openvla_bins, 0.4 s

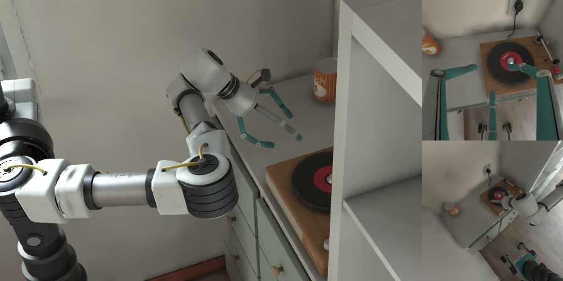R 182 -20 1724, 68 48 56, -22 86 -47, 83, tips 0 -48 200, 41 24 200, -42 24 200. Base. Camera 2132, -8 -75 -66

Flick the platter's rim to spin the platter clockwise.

120 114 102 130 133 124 198 128 110 128 144 137 128 112 136 128 128 128 128
